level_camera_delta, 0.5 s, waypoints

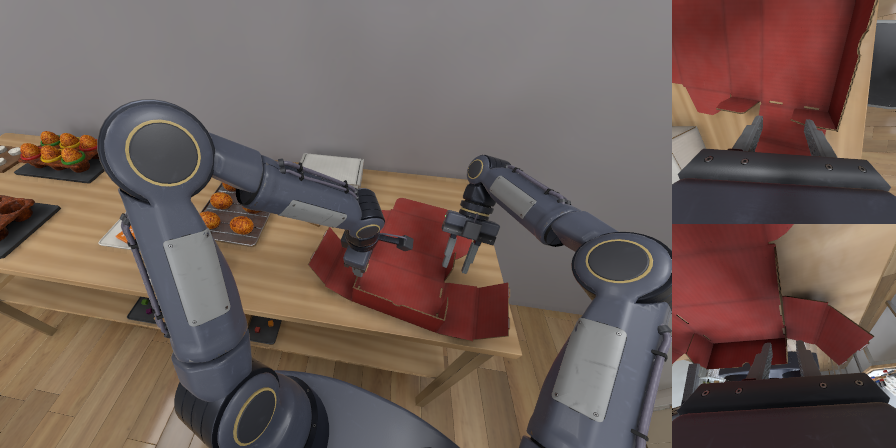R 286 565 369, -23 80 -55, 92 0 -38, 34. L 67 574 389, 10 97 22, -37 24 -90, 60. Base. Camera 1527, 0 75 66, 100 0 0

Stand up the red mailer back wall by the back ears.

R514506533510500495500 L500503500500500500501 B500500500
